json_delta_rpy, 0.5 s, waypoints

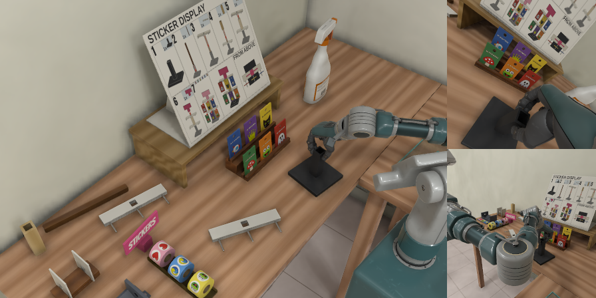R 475 -313 108, 1 0 -100, 100 -9 1, 23, tips 15 27 124, 23 65 126, 6 65 125, -10 40 63, -21 39 58. Base. Camera -67 627 1209, 50 -49 -72, -70 -71 -1

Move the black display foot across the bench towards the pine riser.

{"arm": {"position": {"x": 15.4, "y": 37.9, "z": 36.2}, "grip": 0.09, "thumb": {"thumb_x": 4.1, "thumb_y": 36.5, "thumb_z": -15.4}, "index": {"index_x": -2.6, "index_y": -20.0, "index_z": -7.0}, "middle": {"middle_x": -0.7, "middle_y": -15.2, "middle_z": -7.1}, "ring": {"ring_x": 0.1, "ring_y": -0.2, "ring_z": -5.4}, "little": {"little_x": 0.4, "little_y": 0.1, "little_z": -4.3}}}
